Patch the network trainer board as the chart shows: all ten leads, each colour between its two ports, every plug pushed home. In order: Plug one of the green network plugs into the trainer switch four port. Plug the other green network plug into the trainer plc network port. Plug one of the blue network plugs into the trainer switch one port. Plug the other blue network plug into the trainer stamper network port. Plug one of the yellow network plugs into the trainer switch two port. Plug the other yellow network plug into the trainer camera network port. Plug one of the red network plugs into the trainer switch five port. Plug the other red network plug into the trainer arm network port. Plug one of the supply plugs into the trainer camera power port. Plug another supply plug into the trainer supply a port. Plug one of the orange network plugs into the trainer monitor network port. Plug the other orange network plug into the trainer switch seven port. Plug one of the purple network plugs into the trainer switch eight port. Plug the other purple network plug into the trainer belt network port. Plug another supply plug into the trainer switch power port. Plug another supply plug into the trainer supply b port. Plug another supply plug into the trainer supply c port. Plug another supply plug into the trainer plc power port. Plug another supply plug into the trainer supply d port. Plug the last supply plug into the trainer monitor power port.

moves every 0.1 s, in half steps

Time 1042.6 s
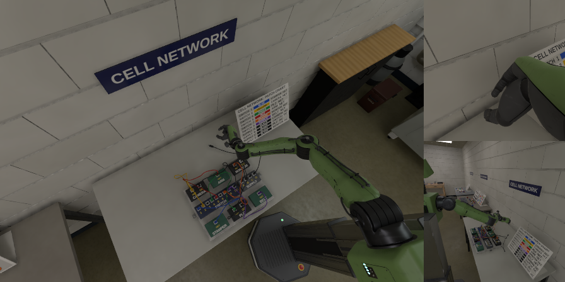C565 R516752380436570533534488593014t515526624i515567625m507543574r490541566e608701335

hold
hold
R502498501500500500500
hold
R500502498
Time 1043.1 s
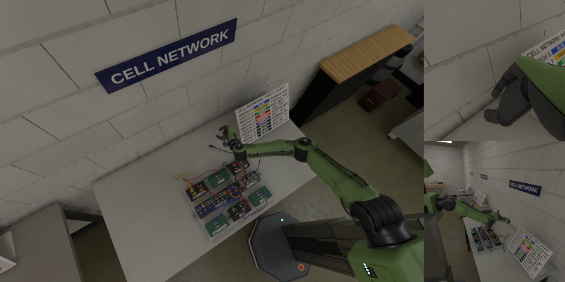C565 R516752380437569535540490591014t515526624i515567625m507543574r490541566e607703333

R500508498e500508500
R500520500e500520502
R500530500e500532502
R500540500e500540500
R500548500e500546498
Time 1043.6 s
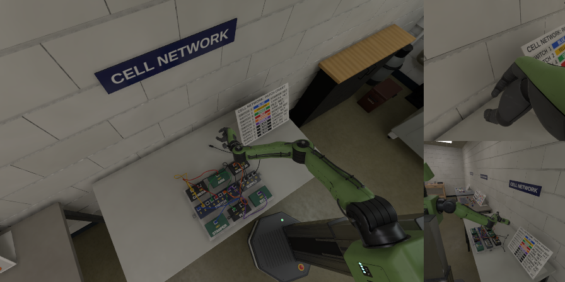C565 R516759380437570535540490591014t515526624i515567625m507543574r490541566e607709333

R500554498e500548498
R498550499e500548498
R498548499e500546498
R500544498e500544500
R500544498e500542500
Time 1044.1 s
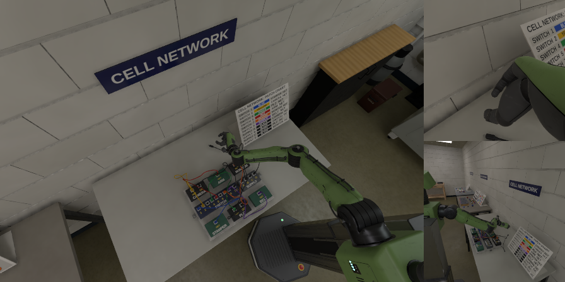C565 R516773380437570534540491591014t515526624i515567625m507543574r490541566e607722333

R500546500e500544500
R500546500e500544500
R500544500e500544500
R498544499e500544500
R498546499e500546498
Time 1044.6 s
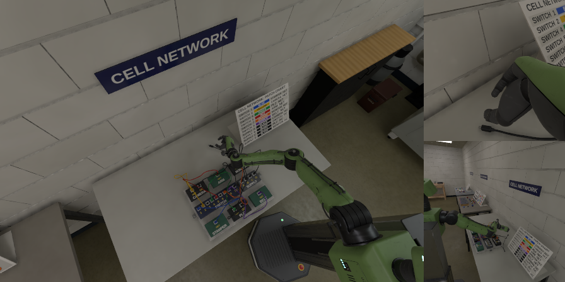C565 R516785380437570534540491591014t515526624i515567625m507543574r490541566e607735333

R500546498e500544500
R500546500e500544500
R500544500e500544500
R500544500e500544500
R500538498e500542502
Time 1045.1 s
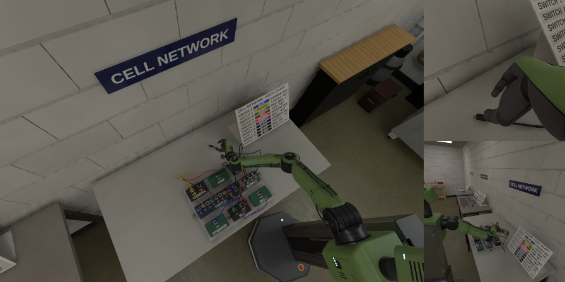C565 R516797380437570535540491591014t515526624i515567625m507543574r490541566e607747333

R500530498e500536502
R500520500e500524502
hold
hold
hold
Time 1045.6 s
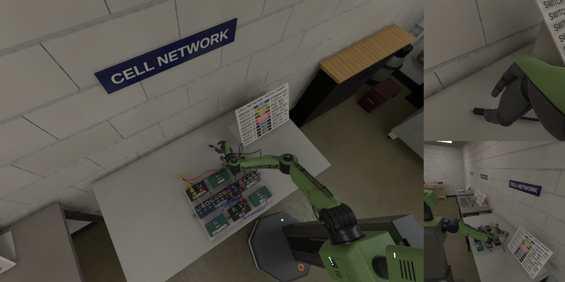C565 R516802380437569535540490591014t515526624i515567625m507543574r490541566e607753333

hold
R492510508496500501500
R482516519495500503500
R476520520493498504500
R478524518492498502500
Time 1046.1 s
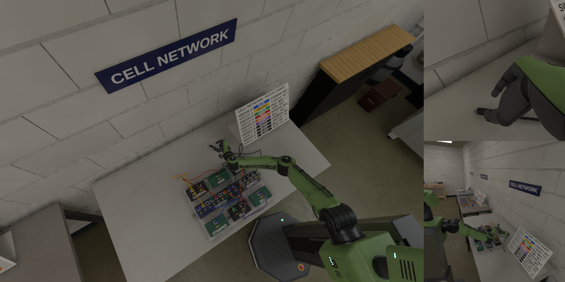C565 R513805383436570532540494592014t515526624i515567625m507543574r490541566e604755330

R481524515492498502500
R486522512494498501500
R490520509496498499500
R493518504498498499500
R494516501498498499500
